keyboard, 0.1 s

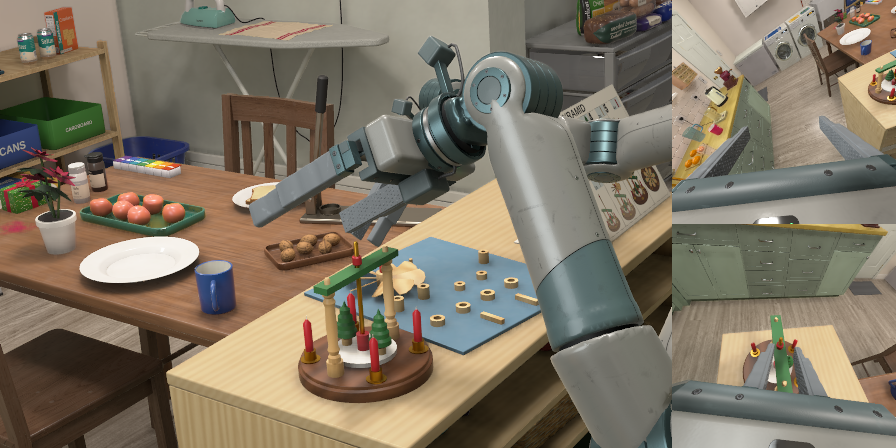R -4 646 1695, -57 71 -42, -60 0 80, 36. L -60 385 1077, -76 52 40, 61 36 70, 128. Base. Camera 876, -3 35 94, 100 9 0

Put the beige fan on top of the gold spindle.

R> d5 f4 w21 e1
